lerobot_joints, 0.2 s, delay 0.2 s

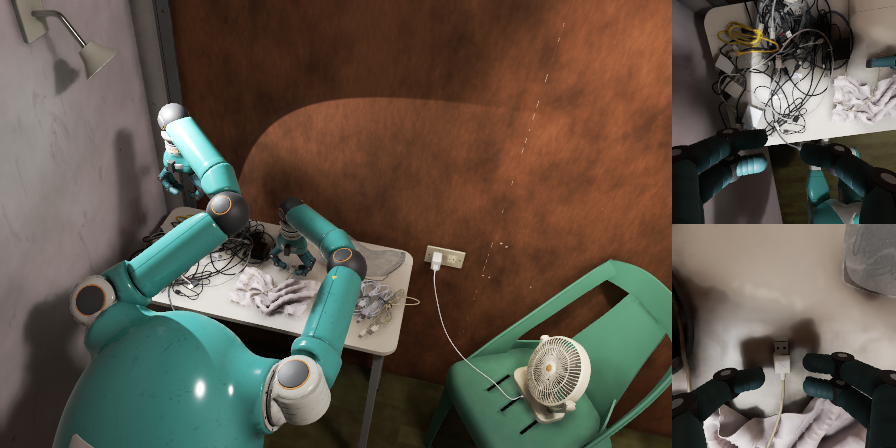R joints 127 25 -92 58 102 -78 141, 606 42 12, 1 0 -100, 13 -99 0, 31, tips 0 -25 129, 12 24 131, -12 24 131. L joints 157 -4 100 97 -116 -103 28, 496 303 273, 0 0 -100, 0 -100 0, 27, tips 0 23 130, 12 -22 130, -12 -22 130. Torso joints 297. Camera -448 -496 1249, 70 27 -66, 41 -91 6
{"right_j1.pos": 126.8, "right_j2.pos": 25.3, "right_j3.pos": -92.5, "right_j4.pos": 57.7, "right_j5.pos": 102.5, "right_j6.pos": -78.4, "right_j7.pos": 140.8, "right_grip.pos": 25, "right_thumb_x.pos": 0.0, "right_thumb_y.pos": -24.8, "right_thumb_z.pos": 129.3, "right_index_x.pos": 11.5, "right_index_y.pos": 23.7, "right_index_z.pos": 130.6, "right_middle_x.pos": -11.5, "right_middle_y.pos": 23.7, "right_middle_z.pos": 130.6, "left_j1.pos": 156.9, "left_j2.pos": -4.1, "left_j3.pos": 100.0, "left_j4.pos": 96.5, "left_j5.pos": -116.0, "left_j6.pos": -103.1, "left_j7.pos": 27.6, "left_grip.pos": 22, "left_thumb_x.pos": 0.0, "left_thumb_y.pos": 22.5, "left_thumb_z.pos": 129.6, "left_index_x.pos": 11.5, "left_index_y.pos": -21.7, "left_index_z.pos": 130.4, "left_middle_x.pos": -11.5, "left_middle_y.pos": -21.7, "left_middle_z.pos": 130.4, "t1.pos": 296.9}

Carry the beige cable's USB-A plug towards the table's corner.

{"right_j1.pos": 125.9, "right_j2.pos": 24.9, "right_j3.pos": -92.6, "right_j4.pos": 57.4, "right_j5.pos": 101.9, "right_j6.pos": -77.7, "right_j7.pos": 140.8, "right_grip.pos": 25, "right_thumb_x.pos": 0.0, "right_thumb_y.pos": -24.5, "right_thumb_z.pos": 129.9, "right_index_x.pos": 11.5, "right_index_y.pos": 24.3, "right_index_z.pos": 130.3, "right_middle_x.pos": -11.5, "right_middle_y.pos": 24.3, "right_middle_z.pos": 130.3, "left_j1.pos": 156.9, "left_j2.pos": -4.1, "left_j3.pos": 100.0, "left_j4.pos": 96.5, "left_j5.pos": -116.0, "left_j6.pos": -103.1, "left_j7.pos": 27.6, "left_grip.pos": 21, "left_thumb_x.pos": 0.0, "left_thumb_y.pos": 22.8, "left_thumb_z.pos": 129.6, "left_index_x.pos": 11.5, "left_index_y.pos": -21.4, "left_index_z.pos": 130.3, "left_middle_x.pos": -11.5, "left_middle_y.pos": -21.4, "left_middle_z.pos": 130.3, "t1.pos": 296.9}
